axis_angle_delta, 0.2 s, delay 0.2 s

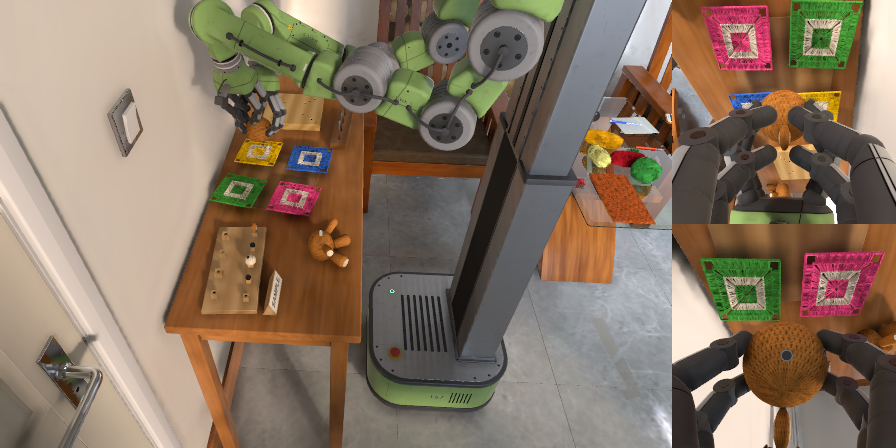R 553 -45 984, 5 40 -92, -98 17 2, 46, tips 19 -30 145, 18 32 145, -18 32 146, -18 -30 145. L 564 -10 1050, -12 -29 -95, 97 -23 -5, 8, tips 18 10 147, 18 -13 146, -18 -13 147, -18 13 147. Base. Camera 324 960 1643, 2 -72 -70, -100 -5 2

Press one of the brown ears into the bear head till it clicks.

right position: 0.0 0.0 0.0; gripper: 3.2; thumb: -0.1 4.5 -2.5; index: 0.3 -6.0 -4.5; middle: 0.3 -6.1 -4.1; ring: 0.3 5.8 -3.8
left position: 0.0 -0.1 -0.5; gripper: 0.0; thumb: 0.0 -0.5 0.0; index: 0.0 0.8 0.0; middle: 0.0 0.9 0.0; ring: 0.0 -0.8 0.0
base: 0.0 0.0 0.0
